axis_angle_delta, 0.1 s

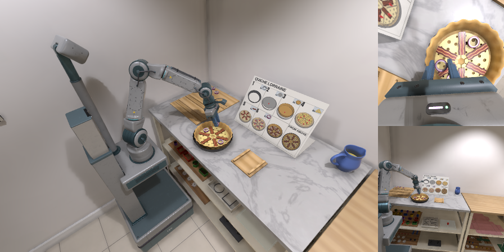R 490 -238 70, 15 -25 -96, -86 -51 -1, 32. Base. Camera -109 -882 820, 40 64 -65, 80 -60 -10

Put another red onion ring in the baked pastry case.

position: 0.0 0.0 -0.4; rotation: 0.26 0.65 0.71 0.1; gripper: 2.9
base: 0.0 0.0 0.0
